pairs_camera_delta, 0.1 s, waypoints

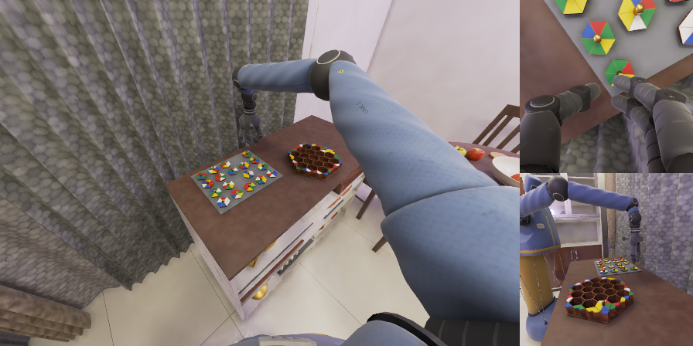R -53 -174 1036, -1 74 67, -100 4 -6, 16, tips 0 -20 177, 15 18 178, -15 18 178. Base. Head -10 42. Camera 662, 0 -74 -67

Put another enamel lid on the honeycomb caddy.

position x=-26 y=+17 z=+17 rotation rx=-0.2 ry=+0.2 rz=-0.1 grip=-1 thumb thumb_x=+0 thumb_y=+0 thumb_z=+0 index index_x=+0 index_y=+0 index_z=+0 middle middle_x=+0 middle_y=+0 middle_z=+0 | base forward=+0 left=+0 turn_left=+0.0 | head pan=+0.8 tilt=-0.2
